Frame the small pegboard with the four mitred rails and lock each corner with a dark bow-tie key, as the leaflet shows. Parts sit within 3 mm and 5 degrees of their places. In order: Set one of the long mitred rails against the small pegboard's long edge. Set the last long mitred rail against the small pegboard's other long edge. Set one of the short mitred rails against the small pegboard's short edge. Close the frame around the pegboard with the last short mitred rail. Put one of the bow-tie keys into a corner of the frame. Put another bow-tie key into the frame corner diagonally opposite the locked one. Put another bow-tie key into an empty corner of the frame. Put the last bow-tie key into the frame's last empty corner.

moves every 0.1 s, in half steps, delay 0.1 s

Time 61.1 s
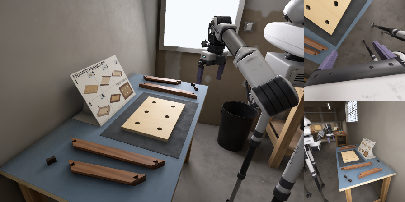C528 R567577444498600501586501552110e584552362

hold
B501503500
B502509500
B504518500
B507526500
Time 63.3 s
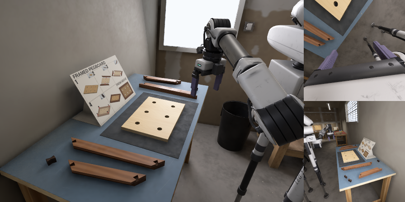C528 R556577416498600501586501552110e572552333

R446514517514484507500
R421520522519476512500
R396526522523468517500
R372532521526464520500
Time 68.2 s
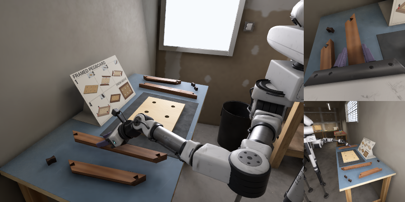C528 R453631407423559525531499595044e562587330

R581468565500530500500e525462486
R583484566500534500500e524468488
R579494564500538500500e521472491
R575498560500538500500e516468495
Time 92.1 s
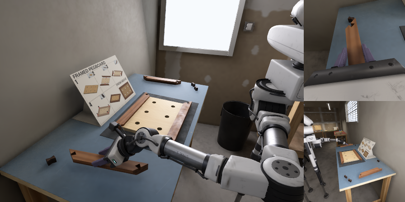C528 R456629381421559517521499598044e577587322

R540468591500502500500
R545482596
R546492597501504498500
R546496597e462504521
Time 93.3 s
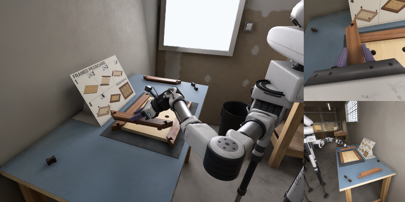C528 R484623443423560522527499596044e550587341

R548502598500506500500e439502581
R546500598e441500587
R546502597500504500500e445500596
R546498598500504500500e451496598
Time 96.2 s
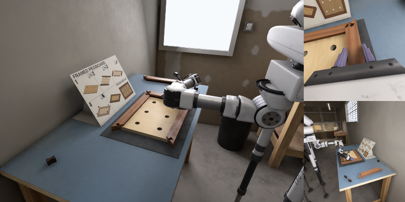C528 R525639531426560530536499593044e529591434

R498506495
R498502495
R497500496
R497500496
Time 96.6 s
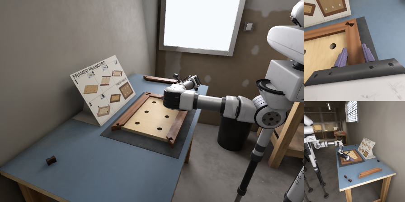C528 R524641530426560530536499593044e528592433

R498500495
hold
R499502497
hold
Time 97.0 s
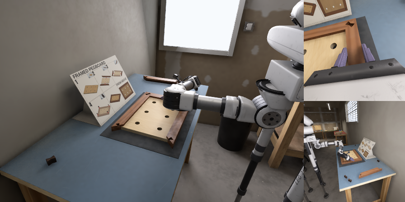C528 R524641529426560530536499593044e528592432

hold
hold
R498502499497500501521
hold
R498502499500500500500
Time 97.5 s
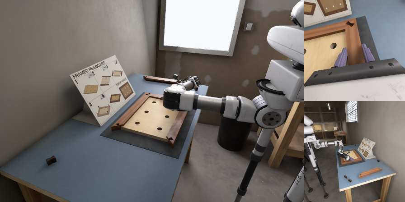C528 R524642529426560530536499593044e528592432

hold
hold
hold
R502492501
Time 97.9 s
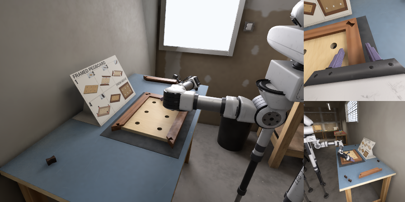C528 R524642529425560530536499593065e528592432

R502478501
R504460502498504499500
R507446508499510497500
R511446513498518495500
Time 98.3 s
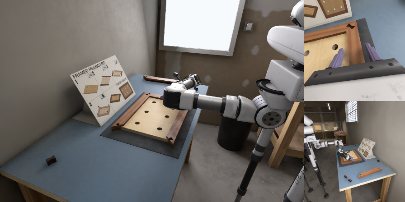C528 R524639529426560530537499593065e528589432

R516456517497528494500
R519470519495536493500
R519480519495538493500e493480469
R519486519495536493500
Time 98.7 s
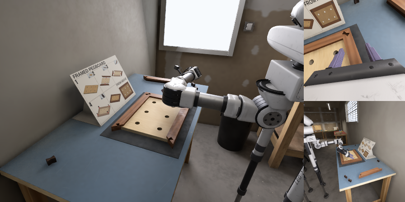C528 R527628532434563540551499586065e527584427

R521490520495536493500
R521492520495536493500
R522494518494536495500
R520498517494538495500
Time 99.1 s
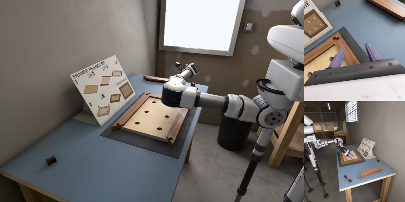C528 R531625536450568553573499569065e526582422

R518498516492538494500
R519500515491536495500
R519500515493536496500
R520500513493536496500
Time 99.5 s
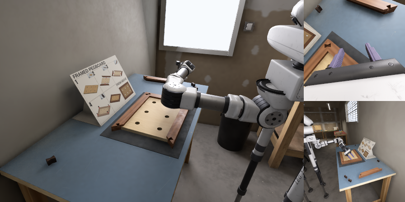C528 R536625540472574561590499543065e525581419

R519500512490536497500
R520500513490536497500
R520502513492536498500
R519502512491538500500
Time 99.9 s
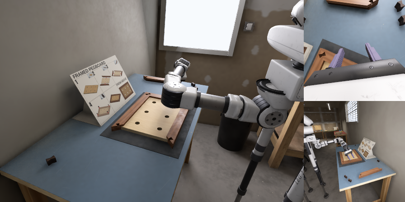C528 R540625543490578562599499517065e525581420

R518502509491538500500
R518500509491536500500
R518500509490536502500
R518502509492536503500
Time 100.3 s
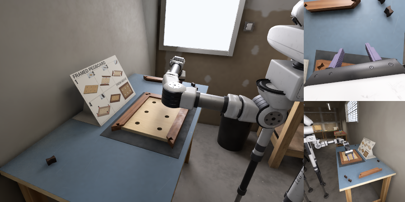C528 R544625546507582557599499490065e526583424

R516502508492536503500
R514500507491538504500
R516500508491538504500
R516502508491536504500
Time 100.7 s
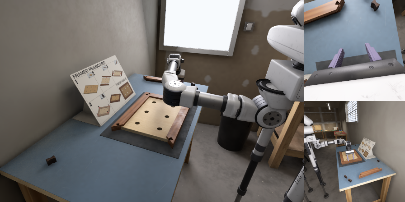C528 R548625547520586547593499463065e528585431

R513502509493536505500
R513500509493536505500
R514500507493536505500
R516500508494536508500
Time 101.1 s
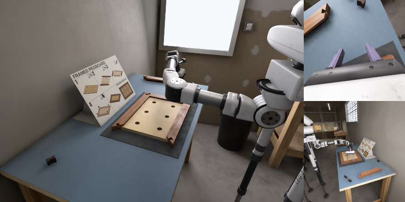C528 R551626549529589535579499439065e531585440

R513500509494536508500
R513500509495536506500
R511500508495536506500
R513500509495536509500
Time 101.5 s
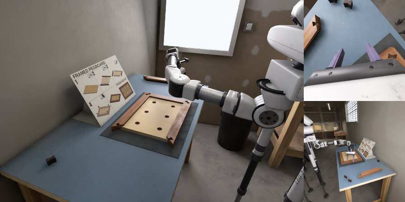C528 R554626551532592524562499422065e536583449

R513500509495536509500
R513500509495536509500
R512500511497536510500
R514500512497536510500
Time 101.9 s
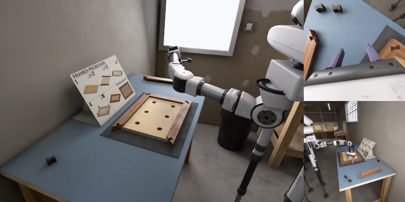C528 R557626553531594511535499406065e542582458

R514500512497536510500
R515500515500536509500
R516500517500536509500
R518500518500534509500
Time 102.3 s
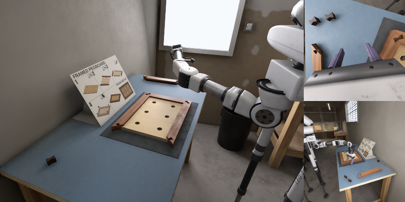C528 R559626555527596502512499401065e548580466

R519500519502534510500
R518500518503530508500
R518498518501524507500
R514500516500518504500
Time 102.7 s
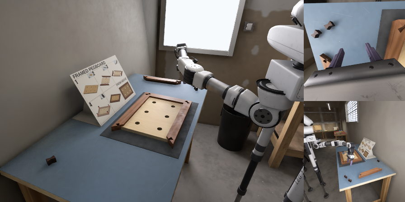C528 R564626560520598496483500401065e556578473

R511504513501512503500
R506506505501506503500
hold
hold
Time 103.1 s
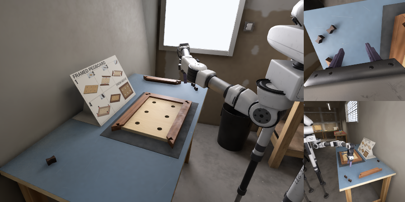C528 R566626563517598495473499404065e560578476

hold
B501498500
B506493500
R499502502 B512486500
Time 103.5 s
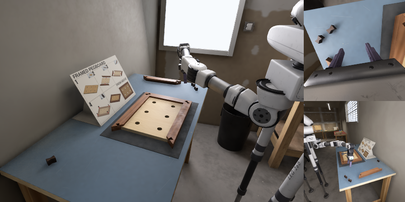C528 R566626563516598495473499404065e560578477

B518478500
B522471500
B526466499
B529463499
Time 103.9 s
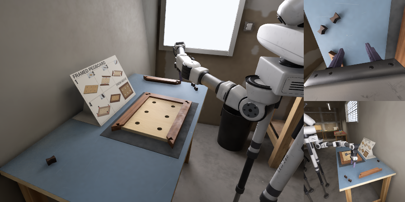C528 R559626574516598495473499404065e554578486

B531462500
B531462500
B529463500
B526466500
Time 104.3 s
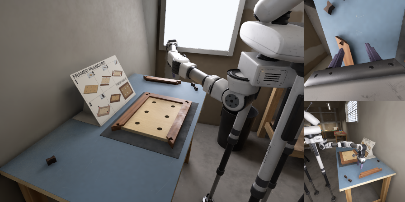C528 R548627593517598495473499404065e543578504

B523471500
B518477499
B513484500
R503498499 B507492500
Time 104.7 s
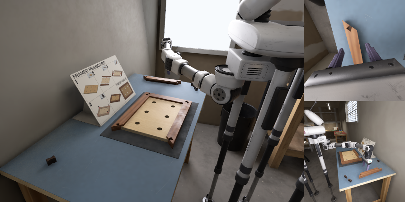C528 R540627606517598494473499404065e535578518

hold
hold
hold
hold
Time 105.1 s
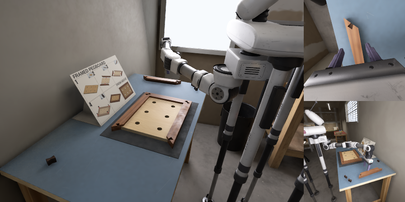C528 R540626607517598495473499404065e534578521

hold
hold
R500510500501500503500
R498522499502500505500
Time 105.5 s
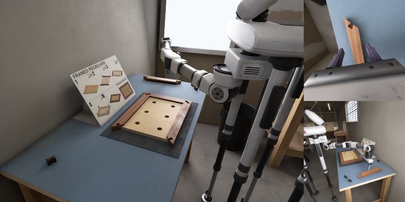C528 R540627607516599495473499404065e534578521

R496534498503500511500
R496542500505500516500
R496546500506500519500
R496548500504500518500
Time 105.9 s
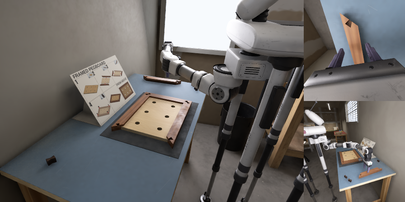C528 R539635607507600497473499404065e531580519

R496542498503500511500
R498536499
R500526500
R502518501
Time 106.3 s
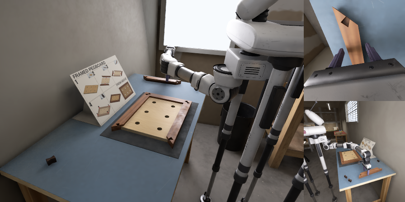C528 R538643606500600500473500404065e529583517

hold
hold
hold
R500500500500500500460
R500500500500500500460
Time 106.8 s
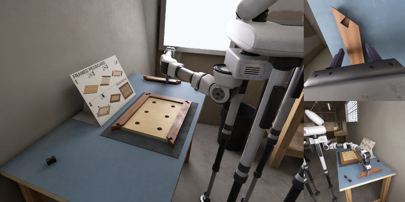C528 R539645607500600499473500404065e529584517

R500500500500500500460
R500500500500500500460
R500500500500500500460
R500500500500500500490
R500490500500500500490
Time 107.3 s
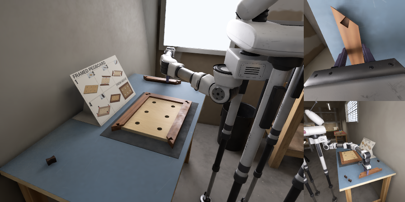C528 R539645607500600499473500404044e529584518

R500474500500500500490
R498450495500498500500
R496426487499496502500
R490414472501490503500
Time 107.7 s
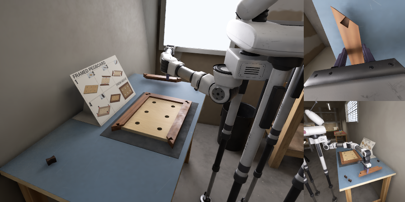C528 R538637606501600499474499403044e529581517

R481416450502484501500
R475430428500476500500
R470448414498470499500
R469468409498466499500
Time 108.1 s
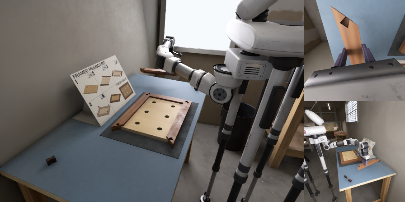C528 R534621594500600500488500401044e521572508

R469484409500464500500
R470494414500462500500
R472498420500462500500
R475502423498462499500
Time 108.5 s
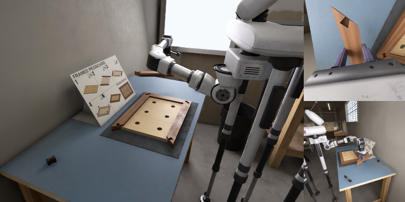C528 R528617575500600500516500401044e509568490

R475502426498462499500
R475502431500464500500
R476500433500464500500
R477500436499464502500
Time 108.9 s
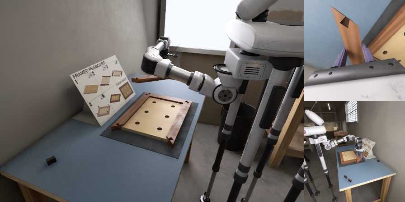C528 R523618559500600500543500410044e503567474

R478500439499462502500
R478500439498462499500
R480500440498464499500
R480500440500464500500
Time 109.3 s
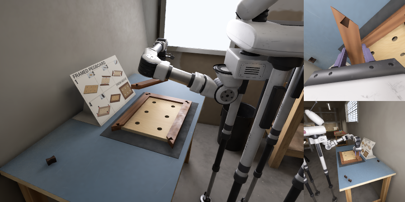C528 R518618545501600500566499425044e501565460

R481498442499464502500
R481498442499464502500
R481500442500464500500
R481500442498462499500
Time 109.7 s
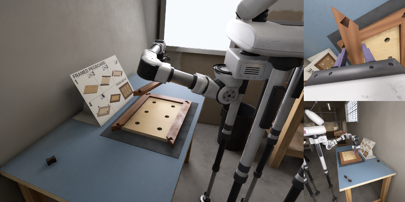C528 R514618533500600500584500446044e500563446

R480500444498462499500e506500445
R480500444499464502500
R480500444499464502500
R481498442498464499500
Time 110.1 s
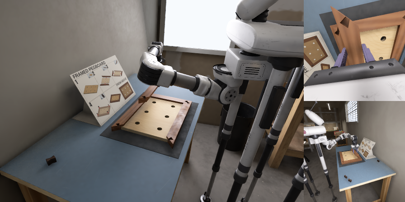C528 R510618520500600500596500472044e502563433

R481500442498464499500
R481500442500464500500
R482500443500462500500
R481500442497464501500
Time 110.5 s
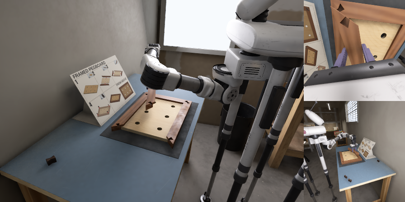C528 R505618508501600501600499500044e506562420

R479500441497464501500
R479498441498464499500
R480498440500464500500
R480500440500462500500
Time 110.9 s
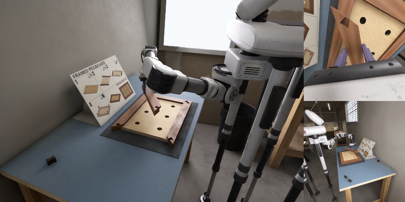C528 R501618495501600500596499527044e512560408

R479500437498462499500
R478500434497464501500
R476500433497464501500
R477500432498464499500
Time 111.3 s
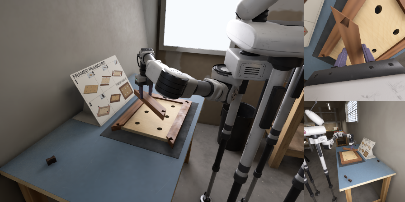C528 R497619482500600500585500553044e519559397

R475500426498464499500
R475500423500464500500
R472500420500462500500
R470502414498462499500
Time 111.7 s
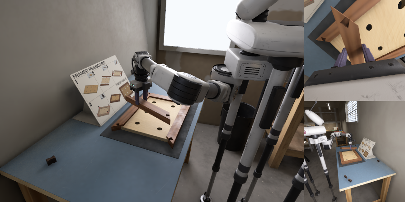C528 R491619466501600500567499575044e529559386

R468508406498464499500
R469518405498468499500
R469532409500472500500
R475542428499478502500
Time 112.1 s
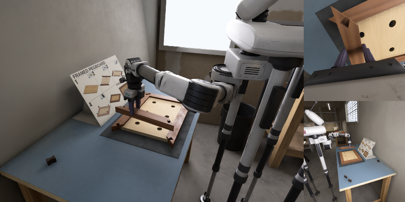C528 R484622446501600500545499589044e539561377

R483550450497486501500e516532479
R492548473498492499500e505530487
R497538489
R499522497500498500500
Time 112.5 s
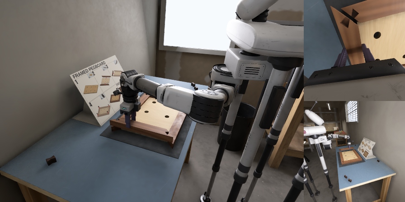C528 R481633436501600500536500593044e544567372

R500510500
hold
hold
hold
R501514503
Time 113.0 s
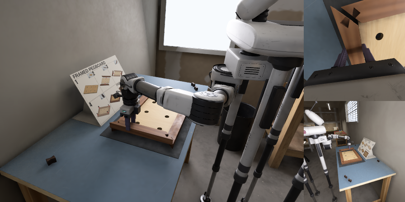C528 R481635436500600500536500593044e544568372

R502530505499500497500
R503532508
R502524505
R503516504
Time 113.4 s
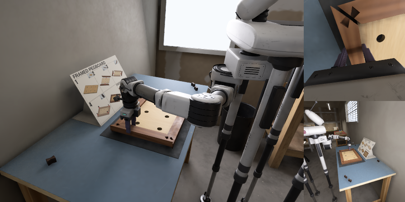C528 R481640437501600500536499593044e542570372

R503510504
R502504505
R502502505
R503500504
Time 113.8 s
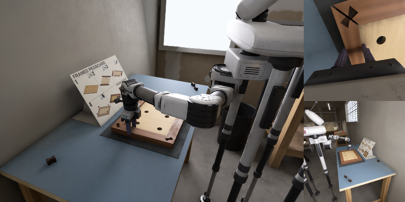C528 R482643438501600500536500593044e541572373

R503500504
hold
R501500503
R501500503
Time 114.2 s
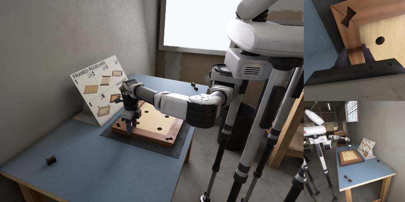C528 R482643439501600500536500593044e541572373

R502502501
hold
hold
hold
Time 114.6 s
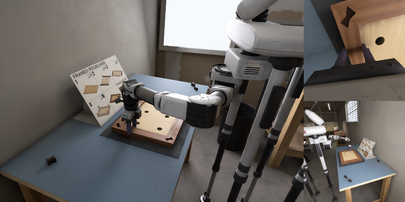C528 R482643439501600500536500593044e541572373

R502500501500500500521
hold
hold
R500500500
